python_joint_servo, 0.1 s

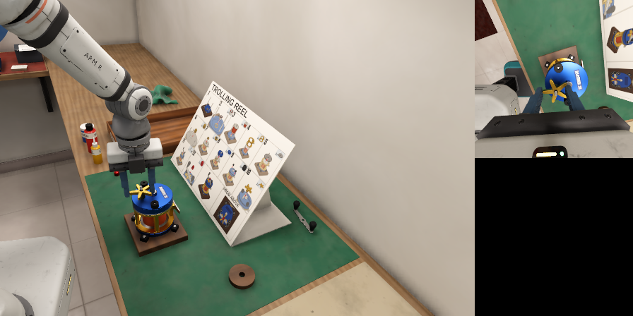R joints -46 10 130 0 40 -49, 319 265 946, 0 0 -100, 100 8 0, 45. Torso joints 471. Base. Camera 365 -365 1450, 23 80 -55, 97 -23 7
arm.servo_j([-0.795, 0.170, 2.276, 0.005, 0.697, -0.862])
arm.gripper.move(0.045)
torso.move(0.471)
base.move(0.000, 0.000, 0.000)

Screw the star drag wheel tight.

arm.servo_j([-0.798, 0.172, 2.274, 0.005, 0.695, -0.353])
arm.gripper.move(0.035)
